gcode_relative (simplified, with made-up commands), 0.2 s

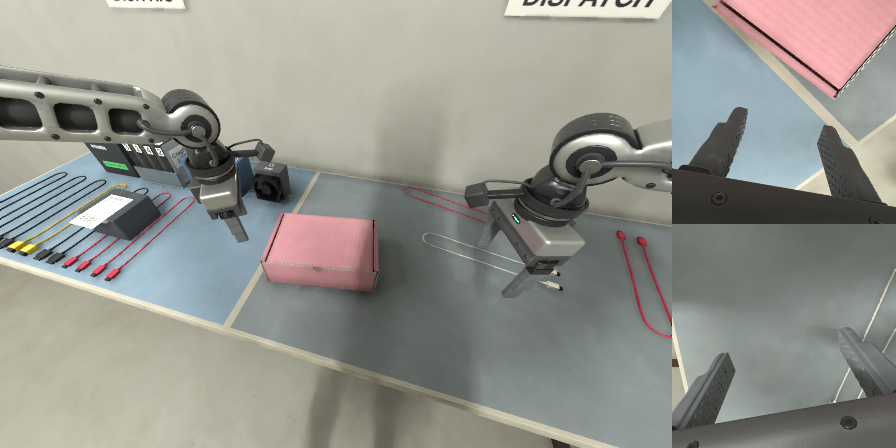R 358 -271 151, 0 0 -100, 100 0 0, 90. L 461 188 149, 7 -2 -100, -96 -27 -6, 62. Base. Head 0 45. Camera 121 -1 483, 71 0 -71, 0 -100 0

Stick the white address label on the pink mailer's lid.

T2 G91 G1 X2.9 Y47.0 Z0.5 A-3.3 B-3.1 C14.7 S63.6
